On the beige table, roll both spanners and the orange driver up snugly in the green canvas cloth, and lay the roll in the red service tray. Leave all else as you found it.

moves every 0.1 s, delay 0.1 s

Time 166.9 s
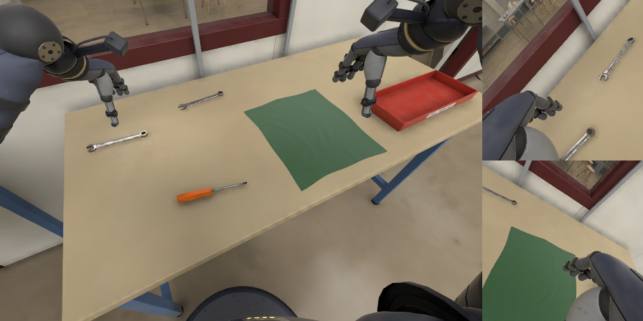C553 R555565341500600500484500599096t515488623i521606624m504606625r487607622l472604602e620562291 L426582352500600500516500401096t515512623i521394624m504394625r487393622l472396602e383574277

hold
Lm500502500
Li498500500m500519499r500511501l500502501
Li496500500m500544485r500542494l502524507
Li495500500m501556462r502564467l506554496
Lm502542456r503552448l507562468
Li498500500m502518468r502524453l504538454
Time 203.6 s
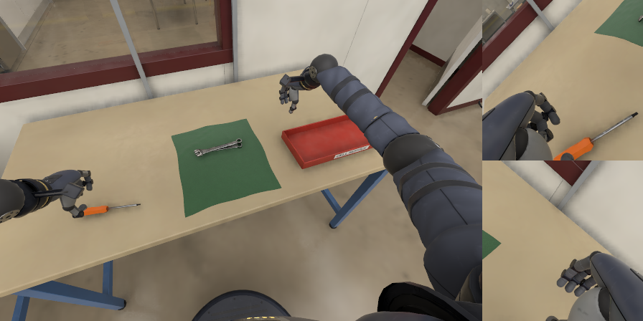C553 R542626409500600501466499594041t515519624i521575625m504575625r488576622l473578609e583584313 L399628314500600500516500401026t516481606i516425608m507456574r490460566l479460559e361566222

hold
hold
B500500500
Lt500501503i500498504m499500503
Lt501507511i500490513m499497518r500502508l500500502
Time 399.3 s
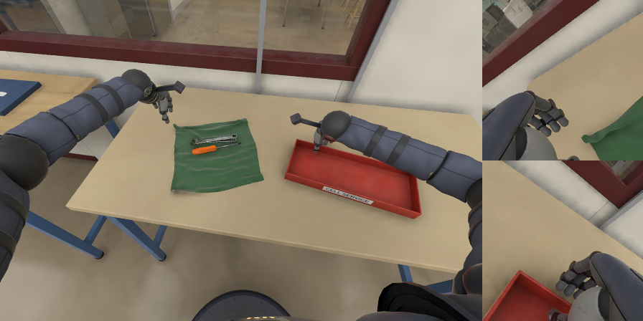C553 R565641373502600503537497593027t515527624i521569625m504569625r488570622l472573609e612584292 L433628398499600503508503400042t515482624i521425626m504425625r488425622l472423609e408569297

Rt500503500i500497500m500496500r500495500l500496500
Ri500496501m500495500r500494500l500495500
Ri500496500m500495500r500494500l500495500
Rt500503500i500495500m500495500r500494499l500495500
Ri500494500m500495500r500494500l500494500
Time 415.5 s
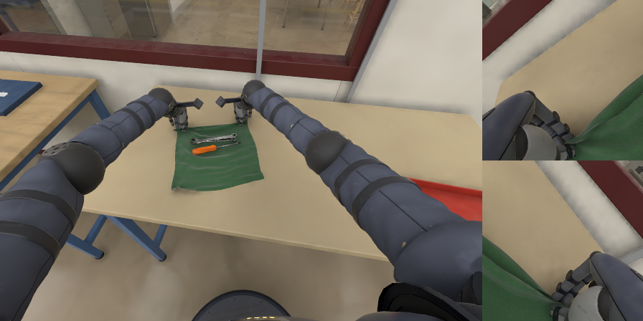C553 R498645410500600500471500596002t514534624i521551625m504553625r487549622l473551609e544586319 L444644401500600500504500400000t515466626i521451625m504452626r488453621l472450609e426578303

Rt501506500m500496500 Lt501483495i499505498m500504498
Rt501503500m500495500 Lt502476491i499510496m501506497
Rt501507498m500499500 Lt502475491i499511496m501507497
R502510502t502515496i499493498m500498499 L498507502
Rt502521493i499490496m500497498
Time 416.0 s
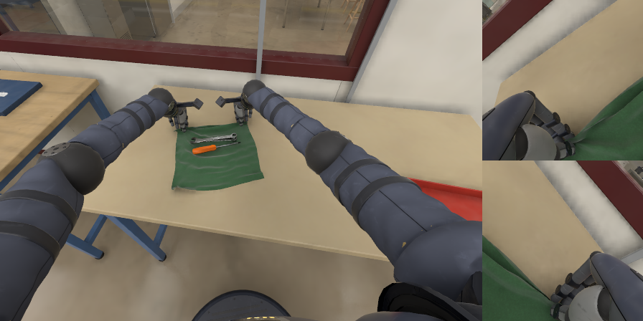C553 R498645410499600500471500596000t514536625i521549625m504548625r487547622l472549609e544586319 L444645402500600500504500400000t515464626i522451625m504452626r488453621l472451609e426578302

R502509501t503522493i499489496m500496498 L499508502t502475491
Rt503521492
Rt503521492m501496498
hold
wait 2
R502503501 L498502500
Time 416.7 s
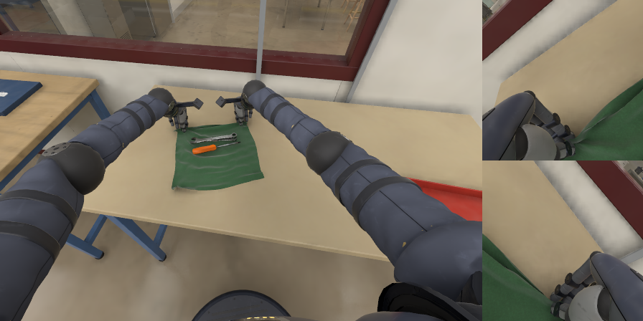C553 R498645410499600500471500596000t515537625i522549625m505548625r487547622l472549609e544586318 L444644402500600500504500400000t515464626i522451625m504452626r488453621l472451609e426578302

R504497499 L498496499
R505490495500501499500 L499490495500499500500
R505485489500502499500 L501485489500498500500
R506486485500503500500 L501485485500497500500
R506489486 L500488486
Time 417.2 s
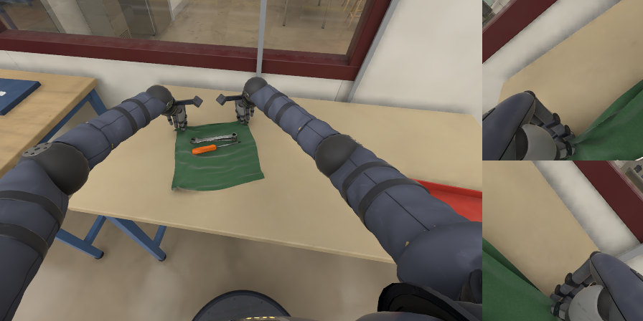C553 R499641407500600500473500596000t515538625i522549625m505548625r487547622l472549609e551588316 L444641398500600499505499400000t515464626i522451625m504452626r488453621l472451609e419576299

R505495492 L499494492500499500500
R503499498499501499500 L498499497500499500500
hold
hold
hold
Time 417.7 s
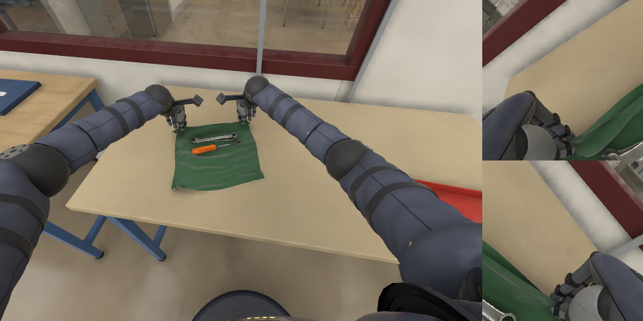C553 R501638403501600499475501597000t515538625i522549625m505548625r488547622l472549609e556591316 L445638394500600500508500400000t515464626i522451625m504452626r488453621l472451609e413575298

R503497494501500500500 L498497493
R504494487 L498494486501500500500
R506493482501500500500 L499493481
R506493481502500501500 L499493479501500501500
R507495481 L500495479e481495491
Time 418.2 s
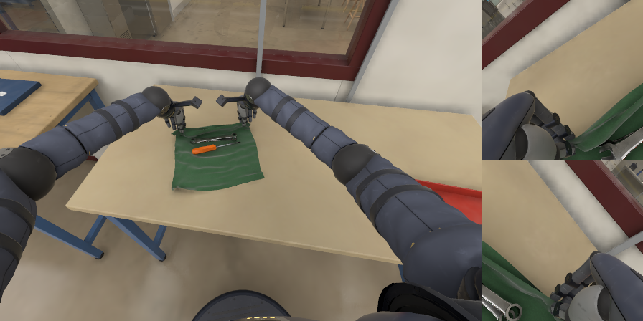C553 R501636398500600501475499597000t515538625i522550625m505548625r488547622l472549609e561593314 L446636390501600501508501400000t515464626i522451625m504452626r488453621l472451609e407575295

R507497481 L500497479
R506499480 L500498479
R506500480 L500500478
R506502481499500499500 L500501480
R506502484 L499502483
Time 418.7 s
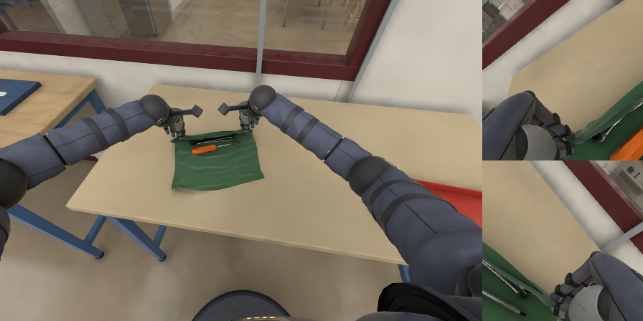C553 R503635388499600503475497597000t515538625i522550626m505549625r488547622l472549609e570598310 L447634378500600502507502400000t515464626i522451625m504452626r488453621l472451609e399574291

R505502490 L498502489
hold
hold
hold
hold
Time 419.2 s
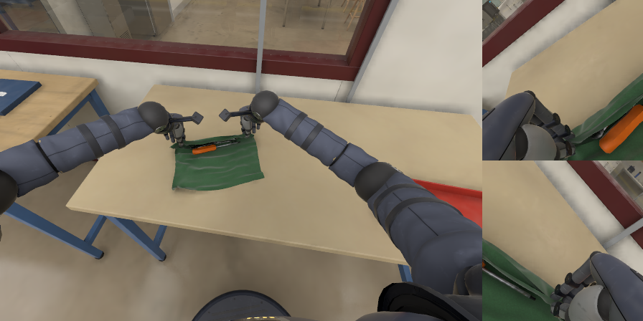C553 R504635383499600502475498597000t515538625i522550626m505549625r488547622l472549609e573600308 L448635374500600502507502400000t515464626i522451625m504452626r488453621l472451609e396575289

R504501495e506499499 L498501494
R504502490e509501497 L500502488
R504503486 L500502485
R504503486 L500503484
R504505486 L501505484
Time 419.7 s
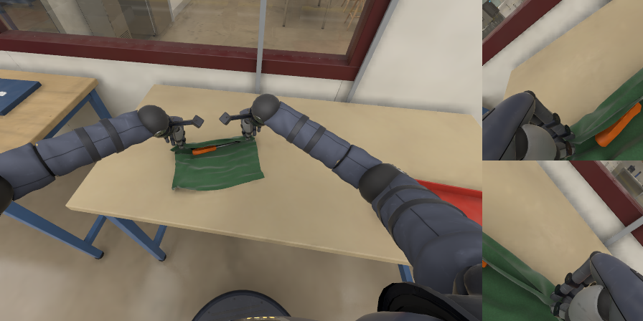C553 R504636379499600502475498597000t515538625i522550626m505549625r488547622l472549609e575600307 L449635370500600502507502400000t515464626i522451625m504452626r488453621l472451609e394575287

R505508487 L500507485
R505510488 L500509487e495501495
R504510490 L500512488
R503512492 L499512490
R503511494 L499512492
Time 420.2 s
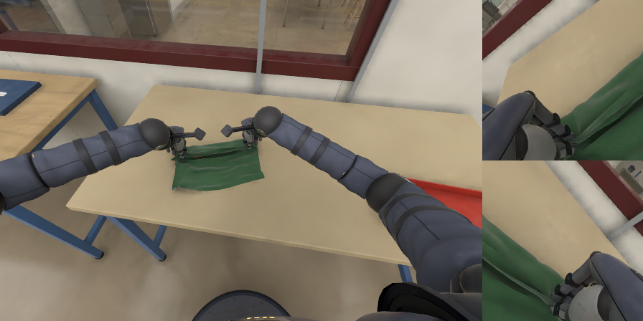C553 R505640372499600502475498597000t515538625i522550626m505549625r488547622l472549609e579603303 L450639362500600502507502400000t515464626i522451625m504452626r488453621l472451609e392577284

R503507497 L498507496
R502503499 L498504499
hold
hold
hold
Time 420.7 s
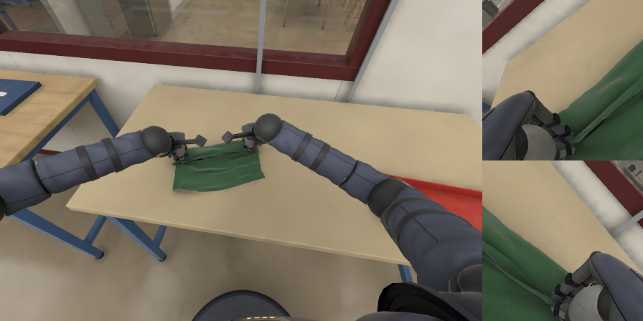C553 R506643370499600502475498597000t515538625i522550626m505549625r488547622l472549609e579605301 L450642361500600502508502400000t515464626i522451625m504452626r488453621l472451609e391579283

hold
R500500500 L500500500500500500500
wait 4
R500500500 L500500500
hold
hold
hold
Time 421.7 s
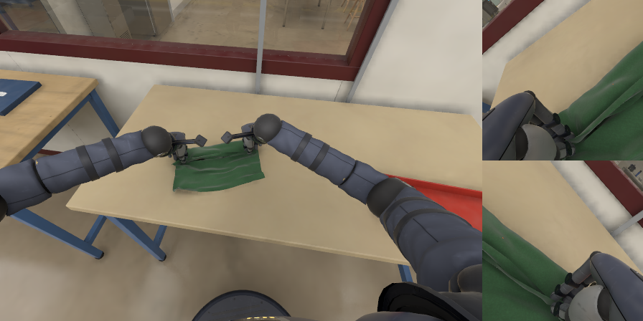C553 R506643370500600502475498597000t515538625i522550625m505549625r488547622l472549609e579605301 L451642361500600502508502400000t515464626i522451625m504452626r488453621l472451609e392579283

Rt502519493i498490496m500496498r500501500l500501500 Lt502477491i498509496m500505496r499499501l500499500
R502499501t501508497i499500499m499506500r499509501l498508501 L498500499t501489496i499499500m500495499r499490502l498493501
R503499502t500490499i500519502m499518501r499519501l498520502 L497500499t500508499i500483502m500480500r499477501l498479501
Rt500480500i500523500m500522501r499527500l500526500 Lt501518499i500474501m500476501r499475500l500476501
Rt500476501i499524499m500516500r500520500 Lt500522499i499476499m500482499r501483499l502478499
Rt500486500i499513498m500513499r501512499 L500500500t500514499i499484498m500488499r501490499l502489499
